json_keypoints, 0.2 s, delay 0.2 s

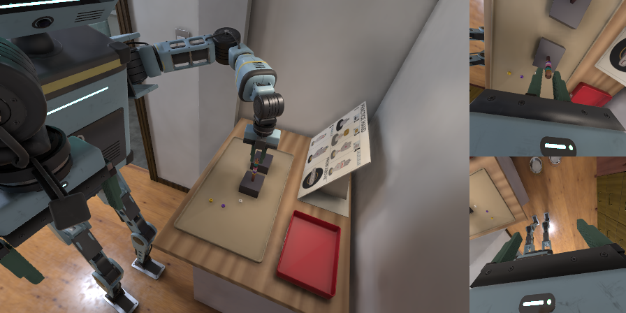R 416 -221 402, 0 0 -100, 0 -100 0, 110. L 485 317 159, 0 0 -100, 96 27 0, 21. Base. Camera 655 -287 710, -29 69 -66, 88 46 9
{"right": {"points": [415.9, -220.8, 521.6, 416.1, -155.6, 401.8, 416.1, -285.6, 401.5]}, "left": {"points": [485.7, 317.1, 279.1, 505.2, 322.2, 159.1, 465.7, 310.9, 159.2]}, "base": [0.0, 0.0, 0.000]}

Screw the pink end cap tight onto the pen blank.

{"right": {"points": [415.8, -220.9, 521.9, 416.1, -155.7, 402.1, 416.0, -285.7, 401.8]}, "left": {"points": [486.0, 317.8, 279.4, 499.9, 316.3, 159.5, 472.8, 318.0, 159.4]}, "base": [0.1, 0.0, 0.000]}
